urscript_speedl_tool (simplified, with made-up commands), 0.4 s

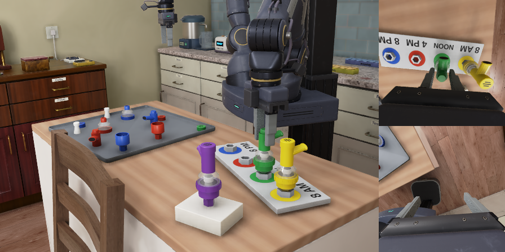R -99 184 1757, 0 100 0, -26 0 97, 110. L 158 308 874, 0 100 0, 34 0 -94, 37. Base. Camera 421, -1 30 95, 100 3 0

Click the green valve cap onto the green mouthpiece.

right: speedl(in_tool([0.000, 0.000, 0.000, 0.00, 0.00, 0.00]), a=5)
right: rq_move(0)
left: speedl(in_tool([0.000, 0.001, -0.024, 0.00, 0.00, 0.00]), a=5)
left: rq_move(170)
set_base([0.000, 0.000, 0.000])
